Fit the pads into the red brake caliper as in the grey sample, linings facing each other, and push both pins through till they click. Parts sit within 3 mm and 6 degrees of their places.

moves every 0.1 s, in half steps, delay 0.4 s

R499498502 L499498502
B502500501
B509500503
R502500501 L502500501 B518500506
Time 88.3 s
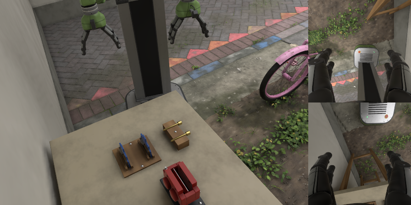C542 R431620477500600500598500518126t518426647i518574647m482574647r482426647e428585549 L524620481500600500402500482126t518574647i518426647m482426647r482574647e524578556

B527500509
B534500512
B542500515
B549500517
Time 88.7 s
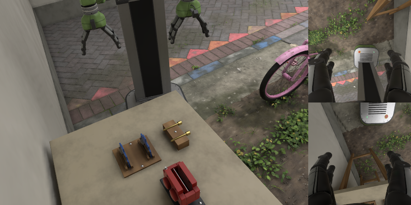C542 R432619475500600500598500518126t518426647i518574647m482574647r482426647e428585547 L524619480500600500402500482126t518574647i518426647m482426647r482574647e525578554

B553500518
B557500520
B559501521
B560501521
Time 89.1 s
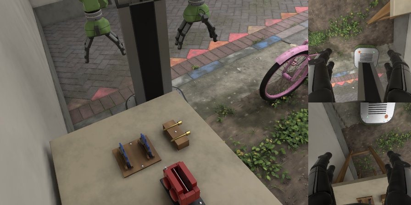C542 R439620458500600500598500522126t518426647i518574647m482574647r482426647e432585532 L531620467500600500402500478126t518574647i518426647m482426647r482574647e528578543

B560500521
B559500520
B556500519
B551500518
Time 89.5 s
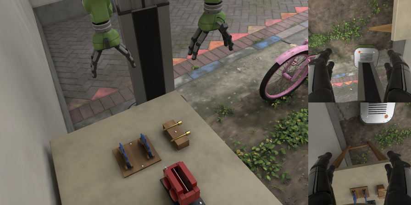C542 R451620433500600500596500527126t518426647i518574647m482574647r482426647e439585507 L543620446500600500404500473126t518574647i518426647m482426647r482574647e535578523

B545500516
B539500514
B531500511
B523500508
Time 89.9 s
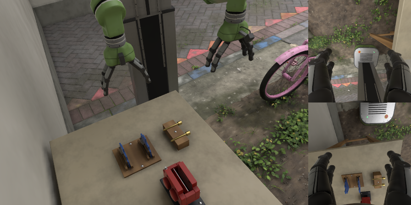C542 R465620407500600500594500533126t518426647i518574647m482574647r482426647e448585481 L555620427500600500406500467126t518574647i518426647m482426647r482574647e543578503

B514500505
hold
L497498505
R497498505
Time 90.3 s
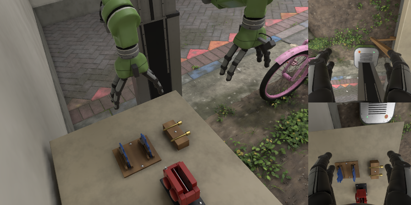C542 R474620392500600500593500537126t518426647i518574647m482574647r482426647e456585464 L564620415500600500407500463126t518574647i518426647m482426647r482574647e549578489

hold
hold
hold
hold
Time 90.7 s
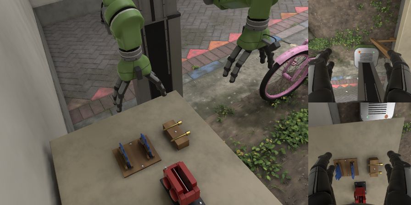C542 R476620391500600500593500537126t518426647i518574647m482574647r482426647e457585460 L565620414500600500407500463126t518574647i518426647m482426647r482574647e551578487

hold
hold
R498498504500498500500
R501498498500490500500t500506500i500494500m500494500r500506500
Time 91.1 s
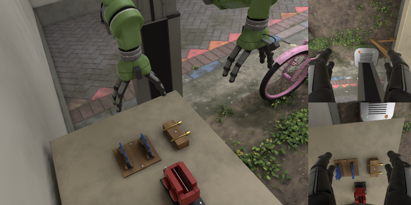C542 R476620390500600500593500537126t518426647i518574647m482574647r482426647e457585460 L565620413500600500407500463126t518574647i518426647m482426647r482574647e551578486

R503500490500480500500t500512500i500489500m500489500r500511500
R505500480500466500500t500511500i500489500m500489500r500511500e504488484
R505500476500454500500t500509499i500490499m500490499r500510499
R506498474498450499500t500506500i500489500m500489500r500511500
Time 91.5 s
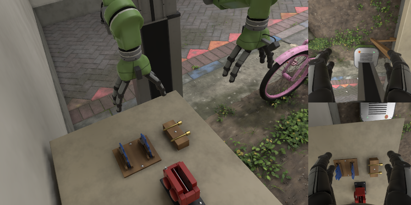C542 R475620390500600500592500538126t518426647i518573647m482573647r482427647e457585460 L565620414500600500407500463126t518574647i518426647m482426647r482574647e551578486

R506500474498448499500t500505500i500489500m500489500r500511500
R504498473498448499500t500505500i500488500m500488500r500512500
R506500474500448500500t500507500i500489500m500489500r500511500
R506500474500448500500t500508500i500489500m500489500r500511500
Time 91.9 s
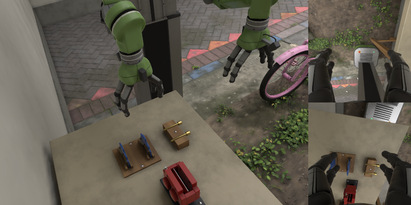C542 R477620386500600501579500561102t518441647i518559647m482559647r482441647e458582457 L565620413500600500407500463126t518574647i518426647m482426647r482574647e551578486

R506500474498448499500t500508500i500488500m500488500r500512500
R504500473498450499500t500509500i500488500m500488500r500512500
R506502474498450499500t500509500i500488500m500488500r500512500
R506502474498450499500t500509500i500488500m500488500r500512500
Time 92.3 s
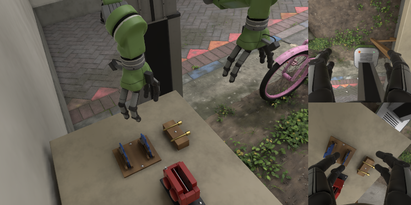C542 R478620380500600501551499586081t518448647i518545647m482545647r482455647e460581452 L565620413500600500407500463126t518574647i518426647m482426647r482574647e551578486

R506504474498448499500t500511500i500493500m500493500r500507500
R506504474500448500500t500512500i500494500m500494500r500506500
R506504474500448500500t500512500i500496500m500496500r500504500
R506504474498450499500t500504499i500492498m500492498r500508498
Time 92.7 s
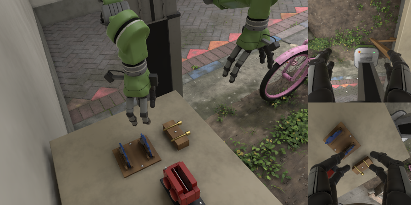C542 R479621374500600500516500599056t518459647i518531647m482531647r482469647e461578446 L565620413500600500407500463126t518574647i518426647m482426647r482574647e551578486

R504506478498456499500t500515495i500476491m500476491r500524491
R504504484498466499500t500504500i500501500m500501500r500499500
R503502490498478499500t500510498i500491497m500491497r500509497
Rt500496502i500512504m500512504r500488504
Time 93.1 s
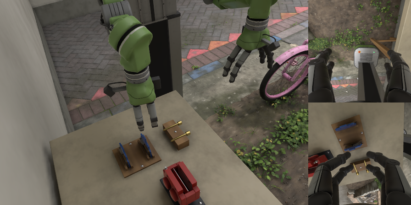C542 R481622368500600501478499597034t518474647i518523647m482523647r482477647e462576441 L565620413500600500407500463126t518574647i518426647m482426647r482574647e551578486

hold
R499498502500500500500t500495502
hold
hold
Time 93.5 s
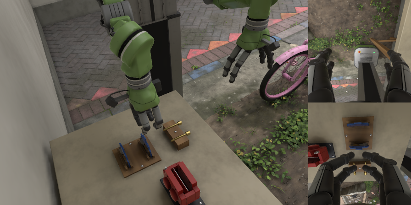C542 R482623364501600500457500590014t518483645i518513644m482513644r482487644e463575438 L565620413500600500407500463126t518574647i518426647m482426647r482574647e551578486

hold
hold
R500498504
hold
hold
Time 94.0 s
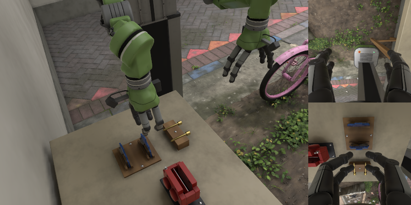C542 R482623364501600501457500590029t518478647i518522646m482522646r482478646e463575437 L565620413500600500407500463126t518574647i518426647m482426647r482574647e551578486

hold
R499506502
R499514502499498502500
R501528503
R502536501
R502538501
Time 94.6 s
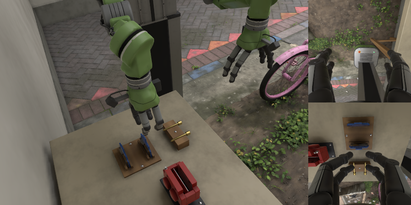C542 R482623364501600500457500590029t518478647i518522646m482522646r482478646e463575438 L565620413500600500407500463126t518574647i518426647m482426647r482574647e551578486

R499532502
R499524502
R499516502
hold
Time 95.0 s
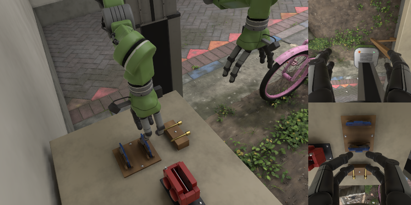C542 R482629364500600500456499590029t518478647i518522646m482522646r482478646e463578438 L565620413500600500407500463126t518574647i518426647m482426647r482574647e551578486

hold
hold
Rt500506500i500495500m500495500r500505500
Rt500511500i500489500m500489500r500511500
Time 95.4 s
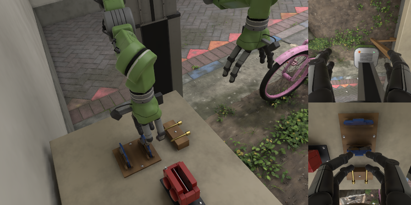C542 R482634364500600500456500590028t518478647i518522646m482522646r482478646e463581438 L565620413500600500407500463126t518574647i518426647m482426647r482574647e551578486

Rt500505498i500493498m500493498r500507498
Rt500511495i500484493m500484493r500516493
Rt500517491i500474487m500477488r500523488
Rt500519491i500474487m500478489r500522489
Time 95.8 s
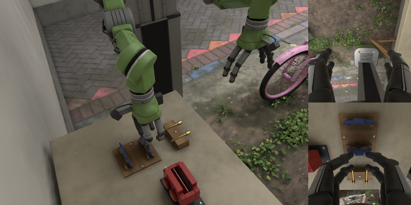C542 R482634364500600500456500590023t518481647i518520647m482520647r482480647e463581438 L565620413500600500407500463126t518574647i518426647m482426647r482574647e551578486

R501492503t500519491i500473487
R501480503m500484492r500516492
R499464502
R499446502
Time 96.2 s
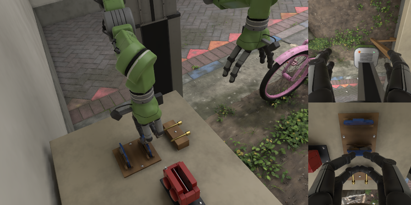C542 R482634364500600500456500590014t518485645i518515645m482505641r482495641e463581438 L565620413500600500407500463126t518574647i518426647m482426647r482574647e551578486

R504426497
R512408486
R527412464
R545438437
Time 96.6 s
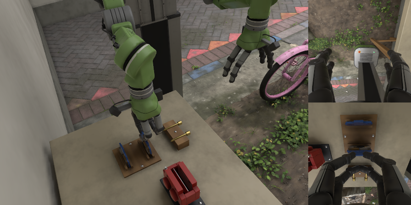C542 R482629364500600500456500590014t518485645i518515645m482505642r482495642e463579438 L565620413500600500407500463126t518574647i518426647m482426647r482574647e551578486

R558466419
R564486411
R563496413
R561498417
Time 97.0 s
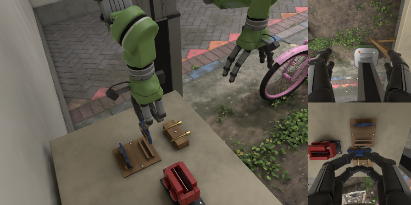C542 R486613359500600500456500590014t518485645i518515645m482505642r482495642e465570433 L565620414500600500407500463126t518574647i518426647m482426647r482574647e551578486

R553500428
R542506443
R528512462e520494465
R514516480e511506483
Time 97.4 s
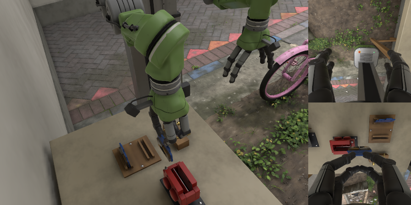C542 R499610341499600502456498590014t518485645i518515645m482505642r482495642e473563414 L565620413500600500407500463126t518574647i518426647m482426647r482574647e551578487

R505514494e504512493 Le501500494
hold
hold
hold
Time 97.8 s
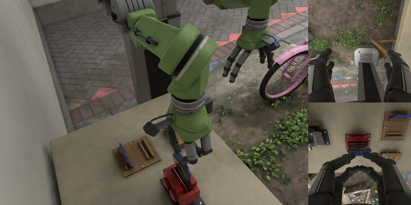C542 R507612330499600501456499590014t518485645i518515645m482505642r482495642e480557402 L565620413500600500407500463126t518574647i518426647m482426647r482574647e551578487

R498500504
R496504503
R496508503
R498510504
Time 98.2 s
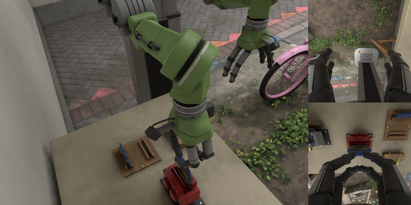C542 R507613329500600500456500590014t518485645i518515645m482505642r482495642e480559401 L565620413500600500407500463126t518574647i518426647m482426647r482574647e551578487

R501508503
R501508503
R501508503
R500508504
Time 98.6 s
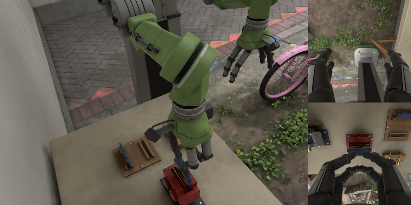C542 R507615329500600500456500590014t518485645i518515645m482505642r482495642e480559401 L565620413500600500407500463126t518574647i518426647m482426647r482574647e551578487

R500508504
R500508504
R500510504
R499508502
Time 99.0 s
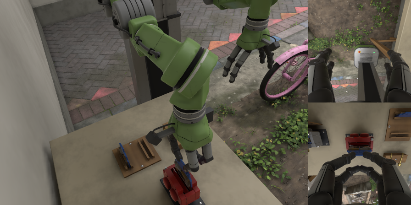C542 R507617329500600500456500590014t518485645i518515645m482505642r482495642e480561401 L565620413500600500407500463126t518574647i518426647m482426647r482574647e551578487

R499508502
R499508502
R498510504
R498508504
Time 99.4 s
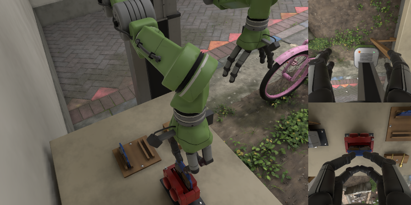C542 R507620329500600500456500590014t518485645i518515645m482505642r482495642e480562402 L565620413500600500407500463126t518574647i518426647m482426647r482574647e551578487

R498508504
R501508503
R501508503
R501508503
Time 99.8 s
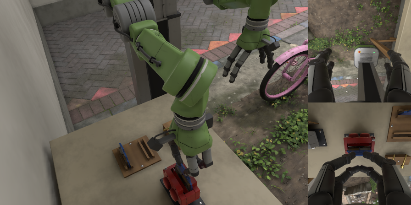C542 R507622329500600500456500590014t518485645i518515645m482505642r482495642e480563402 L565620413500600500407500463126t518574647i518426647m482426647r482574647e551578487

R498508504
R498508504
R498508504
R499508502
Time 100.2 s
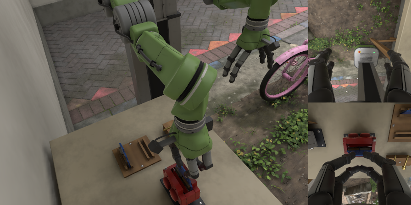C542 R508624329500600500456500590014t518485645i518515645m482505642r482495642e480564402 L565620413500600500407500463126t518574647i518426647m482426647r482574647e551578487

R499506502
hold
hold
Rt500515494i500480491m500488494r500512494
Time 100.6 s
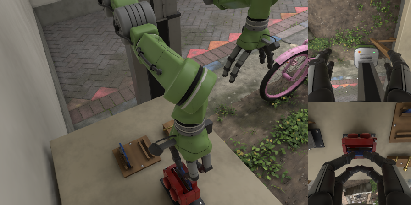C542 R507626329500600500456500590014t518485645i518515645m482505642r482495642e480565402 L565620413500600500407500463126t518574647i518426647m482426647r482574647e551578487

Rt500505498i500493497m500496498r500504498
Rt500499500i500501500m500501500r500499500
Rt500499500i500501500m500501500r500499500
Rt500498500i500501500m500501500r500499500
Rt500498500i500502500m500502500r500498500
Rt500496500i500504500m500503500r500497500
Rt500496500m500503500r500497500
Rt500496500i500504500
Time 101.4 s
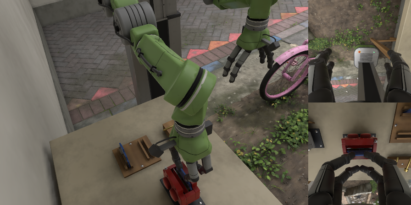C542 R507627329500600500456500590018t518483646i518517646m482507642r482493642e480565402 L565620413500600500407500463126t518574647i518426647m482426647r482574647e551578487

hold
hold
R500490504
R498476504
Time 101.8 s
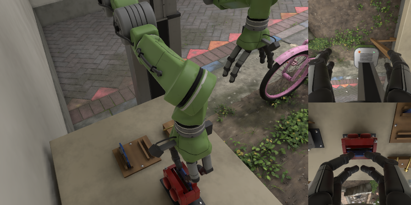C542 R507627329500600500456500590024t518480645i518519646m482510642r482490642e480565402 L565620413500600500407500463126t518574647i518426647m482426647r482574647e551578487

R493458505t500501501i500500501m500506502r500494502
R482450513m500508503r500492503
R457462532t500500501m500509503r500491503
R430484550m500507502r500494502
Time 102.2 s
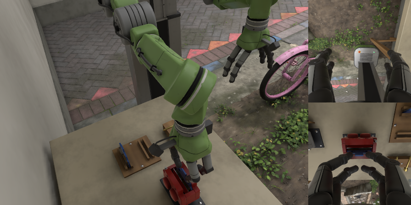C542 R508626329500600500456500590028t518478645i518522645m482511642r482489642e480565402 L565620413500600500407500463126t518574647i518426647m482426647r482574647e551578487

R416500561500500500500r500496501
R412506561i500501500r500497501
R412508561
R414508560
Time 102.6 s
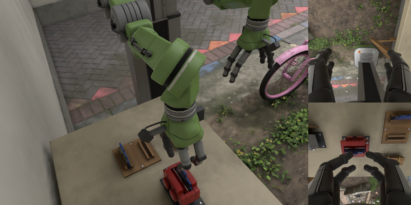C542 R501618333500600500456500590028t518478647i518522646m482519645r482481645e477564405 L565620413500600500407500463126t518574647i518426647m482426647r482574647e551578487

R421508557
R428508551
R441510542
R454510535
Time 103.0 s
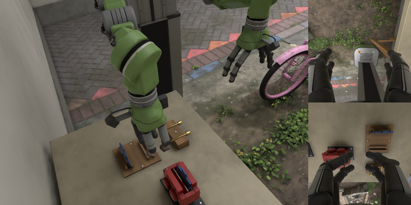C542 R483619345501600499456501590029t518478647i518523646m482522646r482478647e467572418 L565620414500600500407500463126t518574647i518426647m482426647r482574647e551578486

R471512523
R483510512
hold
R499502502
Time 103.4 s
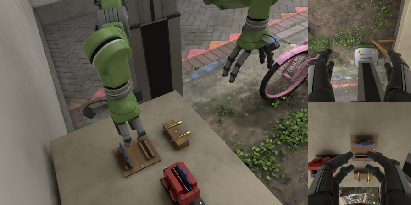C542 R469621355500600499456501590029t518478647i518523646m482522646r482478647e460576429 L565620413500600500407500463126t518574647i518426647m482426647r482574647e551578486

R501500503
hold
hold
R501506503
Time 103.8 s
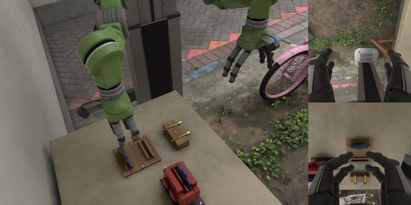C542 R466623357500600500456500590029t518478647i518523646m482522646r482478647e459577432 L565620413500600500407500463126t518574647i518426647m482426647r482574647e551578486

R501514503
R499528502
R499536502
R501538503500502500500
R501532503
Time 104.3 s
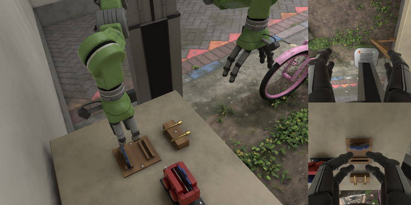C542 R466624357500600500456500590029t518478647i518523646m482522646r482478647e459578432 L565620413500600500407500463126t518574647i518426647m482426647r482574647e551578486

R501524503
R499516502
hold
hold
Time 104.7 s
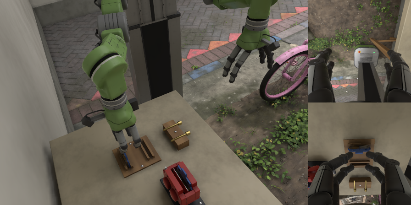C542 R466631357500600500457500590029t518478647i518523646m482522646r482478647e459581433 L565620413500600500407500463126t518574647i518426647m482426647r482574647e551578486

hold
Rt500506500i500495500m500496500r500506500
Rt500511500i500489500m500490500r500511500
Rt500504499i500494499m500494499r500506499
Rt500510495i500484493m500484494r500516493
Rt500517491i500475487m500477488r500523487
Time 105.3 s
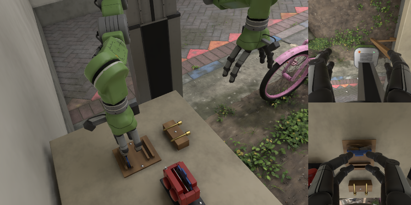C542 R466634357500600500457500590029t518478647i518523646m482522646r482478647e459583433 L565620413500600500407500463126t518574647i518426647m482426647r482574647e551578486

Rt500519491i500475487m500478488r500522488
R501492503t500520491i500474488m500484492r500516492
R501482503
R501468503500506500500
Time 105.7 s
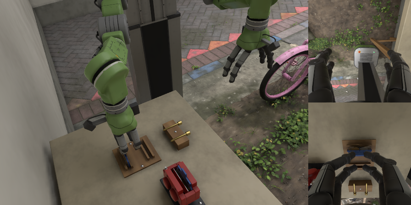C542 R466634357500600500457500590016t518484646i518516646m482512644r482488645e459583433 L565620413500600500407500463126t518574647i518426647m482426647r482574647e551578486

R501454503500516500500t500518492i500473487m500484492r500516492
R499440502500534500500
R502430501500556500500
R504428496500574500500
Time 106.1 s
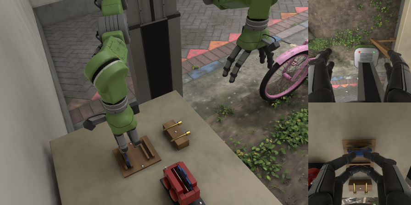C542 R466633357500600500457500590014t518486645i518516645m482506642r482495642e459583433 L565620413500600500407500463126t518574647i518426647m482426647r482574647e551578486

R512434490500586500500e507462477
R518446482500590500500
R523458476499592502500
R528474471500592500500
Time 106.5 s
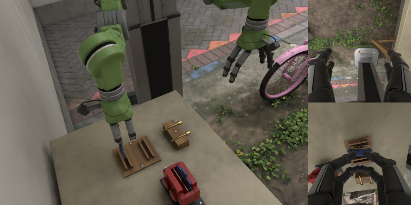C542 R466622357500600500480500598014t518486646i518516645m482506642r482495642e459578432 L565620413500600500407500463126t518574647i518426647m482426647r482574647e551578486

R530480466500592500500
R534488463500592500500
R536492460500592500500
R538496459500592500500
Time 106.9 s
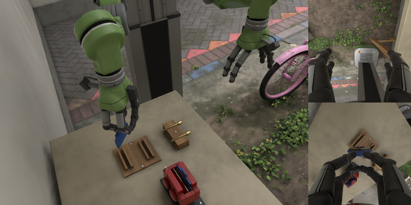C542 R469611353500600500542501591014t518486646i518516645m482506642r482495642e461573426 L565620413500600500407500463126t518574647i518426647m482426647r482574647e551578486

R538498459498594499500
R537498461498594499500
R537496461498592499500
R537496461498592499500
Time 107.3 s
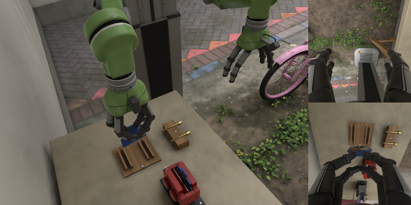C542 R476608345499600501589500545014t518486646i518516645m482506642r482495642e464572416 L565620413500600500407500463126t518574647i518426647m482426647r482574647e551578487

R539496461498592499500
R537498462500588500500
R532500467499580502500
R527508473497568501500
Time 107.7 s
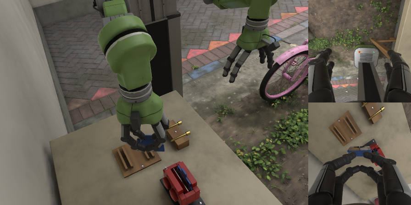C542 R484608336500600501598500480014t518486646i518516645m482506642r482495642e469573406 L565620413500600500407500463126t518574647i518426647m482426647r482574647e551578487

R521516479498552499500
R512520488498536499500
R504518496498518499500
R500514500498506499500
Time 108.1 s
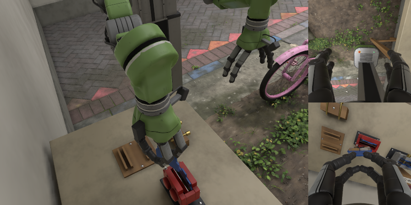C542 R492609327499600501567501426014t518486646i518516645m482506642r482495642e474570397 L565620413500600500407500463126t518574647i518426647m482426647r482574647e551578487

hold
hold
hold
hold
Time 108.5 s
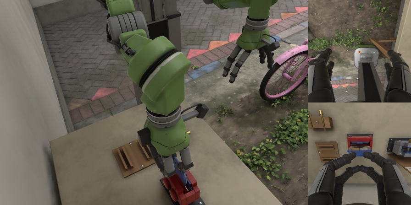C542 R496613324500600501544501410014t518486646i518516645m482506642r482495642e475568396 L565620413500600500407500463126t518574647i518426647m482426647r482574647e551578487

Re500486504
R500496504
R499496506
hold
